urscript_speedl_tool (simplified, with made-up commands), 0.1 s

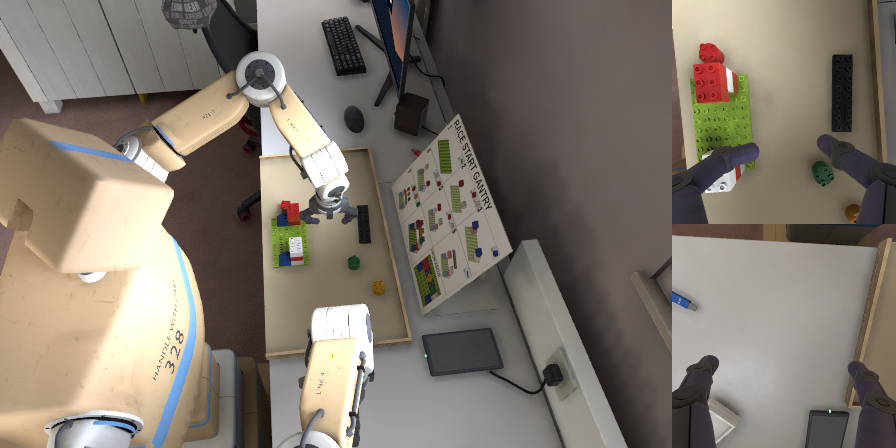R 20 957 301, 0 100 0, -12 0 99, 126, tips 0 -74 146, 0 74 147. L -23 1004 758, -2 97 25, 100 0 7, 54, tips 0 40 142, 0 -30 131. Base. Camera 1110, 0 80 60, 100 1 0

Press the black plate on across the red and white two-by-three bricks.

right: speedl(in_tool([0.000, 0.000, 0.000, 0.00, 0.00, 0.00]), a=5)
right: rq_move(0)
right: set_thumb([0.000, 0.000, 0.000])
right: set_index([0.000, 0.000, 0.000])
left: speedl(in_tool([0.041, 0.081, 0.035, 0.00, -0.13, 0.04]), a=5)
left: rq_move(171)
left: set_thumb([0.000, -0.038, -0.028])
left: set_index([0.000, 0.000, 0.000])
set_base([0.000, 0.000, 0.00])
